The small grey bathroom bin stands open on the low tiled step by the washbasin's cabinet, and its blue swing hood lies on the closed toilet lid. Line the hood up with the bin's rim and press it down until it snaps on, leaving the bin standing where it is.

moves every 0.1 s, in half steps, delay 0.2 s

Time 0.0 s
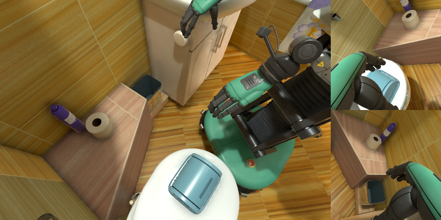C563 R530606385500600500406500467096t515488623i521606624m504606625r487607622l472604602e620534441 L549616315501600500595499533096t515512623i521394624m504394625r487393622l472396602e635583267

hold
R492500486500494500500t500506501i500494501m500494500r500494500l500496502e488512501 L503500500500508500500
R482502466499486498500t500511501i500489501m500488500r500488500l500491504e467530500 L506502501500520500500
R470506440497476500500t500511501i500488501m500488500r500488500e432534506 L507502502500528500500
R459506418497468500500t500512500i500488500m500488500r500488500e392524516 L507502502500530500500
R454506409497462500500t500512500i500489500m500488500r500488500l501495503e367514512 L507502502500530500500
R453506408496462498500t500512500i500490500m500488500r500488500l501490503 L507502502500530500500
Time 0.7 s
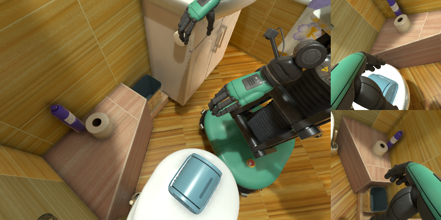C563 R524607374501600499412500452075t515501624i521591626m504592625r488592622l472596606e606540442 L550616315501600500599499515096t515512623i521394624m504394625r487393622l472396602e635582261

R458506411496464498500t500512500i500489500m500488500r500488500l501485502e374508489 L508502504500528500500
R460502417497466500500t500511500i500489500m500488500r500488500l500485501e412538469 L508502504500526500500
R462502419497466500500t500510500i500488500m500488500r500488500l500488500e436562451 L507502502500522500500
R463500410494462499500t500509500i500488500m500489500r500489500l500488500e439566438 L504500499500514500500
R461500404494460499500t500509500i500494500m500495500r500495500l500495500e436562428
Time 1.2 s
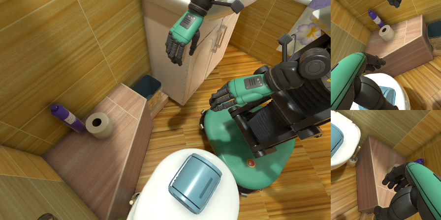C563 R513609354502600498430500429042t515518624i521575626m504575625r488575622l473578609e580544440 L552617316501600499600499492096t515512623i521394624m504394625r487393622l472396602e635581254

R462498403494460499500t500500499r500497500l500495500e434556419
R465496404497460500500t501509498i500493498m500496499
R468494404497462500500t500502500i500498500m500498500
R471490404496462501500t500505499i500497499m500499499
R475488406494462499500t499497501i500503501m500501500
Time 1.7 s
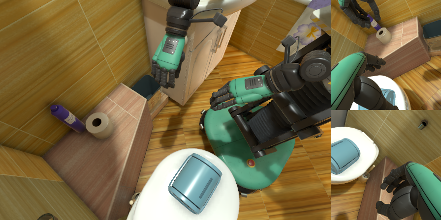C563 R503609329505600498459500409021t515528623i521563625m504565625r488566622l473568609e563560421 L552617316501600499599499488096t515512623i521394624m504394625r487393622l472396602e635580252

R480486407494462499500t500499500
R486480408496462501500t500499501
R496476411494462502500
R504472415493462500500
R511474422493462500500
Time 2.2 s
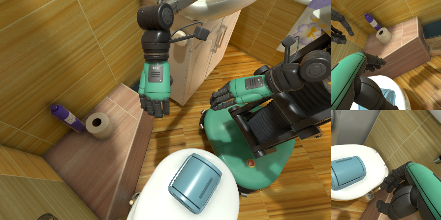C563 R497604302506600495497496400022t515528624i521566626m504566625r488566622l473568609e545562392 L552617316501600499599499488096t515512623i521394624m504394625r487393622l472396602e635580252

R514478432491462502500
R517488442491462502500
R518494454491462502500
R520500460491462502500
R520506467490464500500
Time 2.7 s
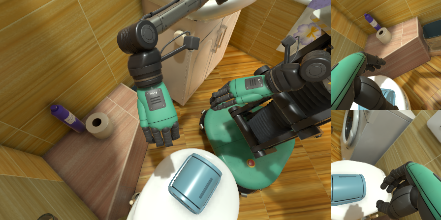C563 R500600285508599492529490405022t515528624i521566626m504566625r488566622l473568609e539559376 L552617316501600499599499488096t515512623i521394624m504394625r487393622l472396602e635580252

R520510473490464500500
R520516477490464500500
R521518482488462501500
R522522486489462498500
R520522490490466497500
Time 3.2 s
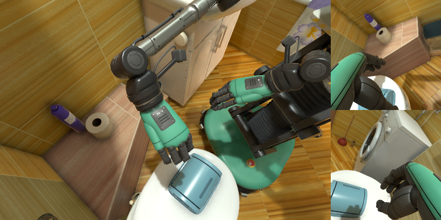C563 R506603277512598485562481424022t515528624i521566626m504566625r488566622l473568609e538555361 L552617316501600499599499488096t515512623i521394624m504394625r487393622l472396602e635580252

R518520494492472499500
R513516498494480499500
R507508500497490500500
hold
hold
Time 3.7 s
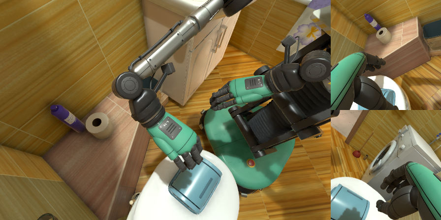C563 R510608275516597482577476440022t515528624i521566626m504566625r488566622l473568609e538551352 L552617316501600499599499488096t515512623i521394624m504394625r487393622l472396602e635580252

R500498500500500500500
R500504500 L500504500
R500514500e499516498 L500514500e510514510
R500526500e500538500 L501524502502500499500e516530518
R500538500e500558503 L503536500e516542518
R497542500e498562504 L500542500e514546515
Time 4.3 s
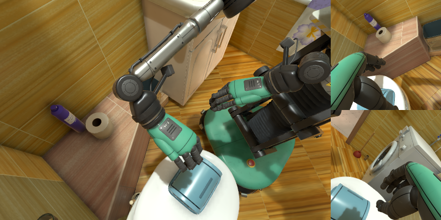C563 R510611275517597482577476441022t515528624i521566626m504566625r488566622l473568609e539555352 L553620316501600500599499488096t515512623i521394624m504394625r487393622l472396602e636583254

R498552501502500499500e498564501 L500552500e514546515
R498552501e500564503 L500550500e511546514
R500548500e498566507 L502548499e508546511
R498544501e497566510 L500544500e507546510
R498542501e496566508 L500542500500500500500e506546511
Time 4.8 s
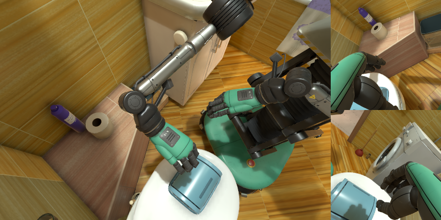C563 R510625275517597483577476441022t515528624i521566626m504566625r488566622l473568609e538572353 L553633316502600500599498488096t515512623i521394624m504394625r487393622l472396602e640595257

R498542501e496566508 L501542502e504546509
R501544502e496566508 L500544500e504546509
R501542502e494566509 L500540500e504546509
R500540500500502500500e494566509 L500540500e504546509
R500542500e495566506 L502542499e504546509
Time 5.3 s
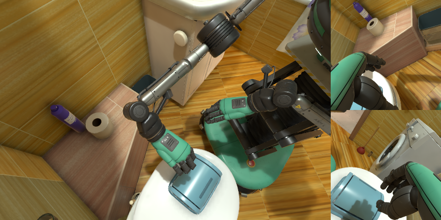C563 R510637275517597483577476441022t515528624i521566626m504566625r488566622l473568609e537590355 L553645316502600500599498488096t515512623i521394624m504394625r487393622l472396602e642608260

R498542501e494564505 L500544500e504544509
R498540501e494562505 L500542500e506544511
R500538500e494562505 L500538500e506544511
R500540500e494564505 L500540500e506544511
R500538500e492564506 L500540500e506544511
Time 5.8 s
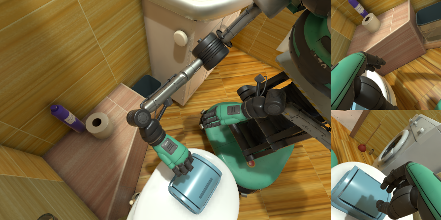C563 R510647275517597483577476441022t515528624i521566626m504566625r488566622l473568609e536604356 L553655316502600500599498488096t515512623i521394624m504394625r487393622l472396602e643617261

R498538501e491564504 L500540500e507542512
R498536501e491564504 L500538500e508540514
R498532501e491564504 L500534500e509540516
R500522500e489562506 L500524500e509538518
R500512500500500503500e491542504 L499514498498500501500e509524518
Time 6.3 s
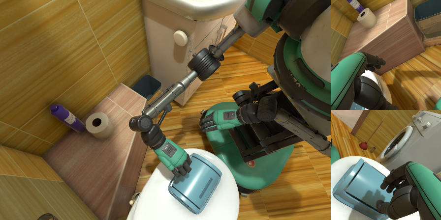C563 R510657275517597483577475441022t515528624i521566626m504566625r488566622l473568609e534621358 L553666316502600500599498488096t515512623i521394624m504394625r487393622l472396602e645629264

R500500500 Le508506514
L501498502
hold
hold
hold
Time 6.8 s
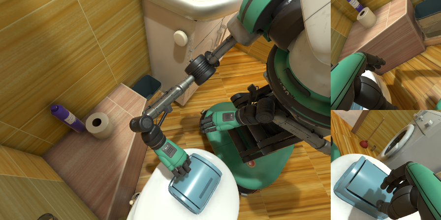C563 R510659275516597482577476441022t515528624i521566626m504566625r488566622l473568609e532630359 L552668316501600500599499488096t515512623i521394624m504394625r487393622l472396602e647634268

R501514494496494495500e489492496
R502530489494486492500e480482490
R502548483493480488500e473474478
R503558480492476486500e471468464
R502562483494482489500e478470461
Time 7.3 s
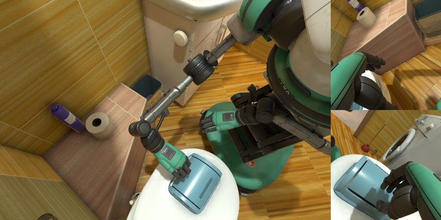C563 R510663274521596481580472447022t515528624i521566626m504566625r488566622l473568609e530628358 L552668316501600500599499488096t515512623i521394624m504394625r487393622l472396602e647633268

R503562490495490494500e492480463
R505556494e503490470 L500500500
R505548496e505496476
R502538499e504496482
R502530499t500503500i500496500m500498500r500497500l500497500e502496486
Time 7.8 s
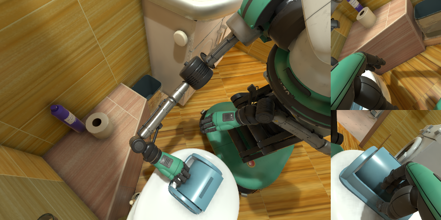C563 R511679271530593480583464457022t515529624i521566626m504566625r488566622l473568609e526622348 L552668316501600500599499488096t515512623i521394624m504394625r487393622l472396602e647633268

R502518499500500500500t500505500i500494500m500496500r500495500l500495500e500496490
R502510499t500502500i500493499m500496500r500494500l500495500e498498494
Rt500497500i500493499m500496500r500494500l500495500e499500498
R503506500i500494500m500496501r500494500l500495500
Ri500501500m500496500r500494500l500495500
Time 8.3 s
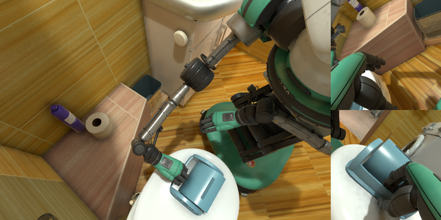C563 R511684271530593480583464457010t515534623i521558625m504561625r488560622l472562609e526620345 L552668316501600500599499488096t515512623i521394624m504394625r487393622l472396602e647633268

Rm500495500r500494500l500495500
Rm500494500r500495500l500495500
Rm500495500l500496500
Rr500499499l500498500
Rt500502500i500497499m500499499
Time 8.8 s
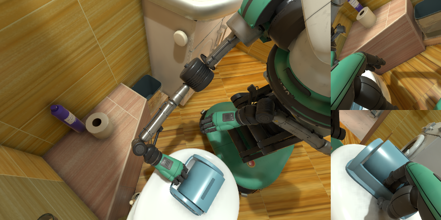C563 R511684271530593480583464457008t516534623i521559625m504554626r487552622l472554609e526620345 L552668316501600500599499488096t515512623i521394624m504394625r487393622l472396602e647633268

Rt500508498i500494498m500499498
Rt501512497i499492498m500497498r500498499
Rt501510497i499494498
Rt501510497i500493498m500495498l500499500
R503496500t501511497i500492498r501498499l500498500
R503484500
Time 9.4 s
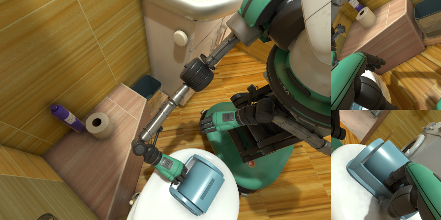C563 R511684271529593480583465457004t516536623i520557625m504554625r487552621l472554609e526620345 L552668316501600500599499488096t515512623i521394624m504394625r487393622l472396602e647633268

R501464502
R500446503500500500500
R500452503
R498474501
R500494500t500511496i499491496r500499500l501500500
